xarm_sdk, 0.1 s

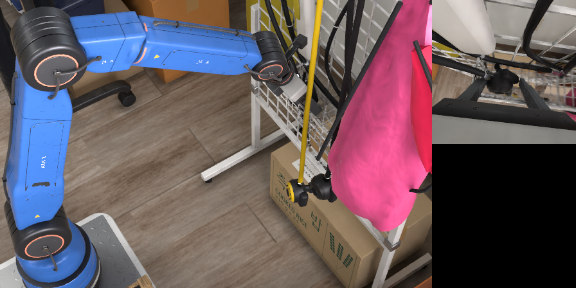R 165 -790 688, 1 -47 -88, -100 -1 -1, 88. Camera -707 -50 2130, 50 -27 -82, -53 -84 -5
arm.set_servo_cartesian([165.0, -789.5, 687.9, -179.4, -28.0, -90.0])
arm.set_gripper_position(585)

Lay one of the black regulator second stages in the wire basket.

arm.set_servo_cartesian([164.9, -789.4, 687.9, -179.4, -28.0, -90.0])
arm.set_gripper_position(584)
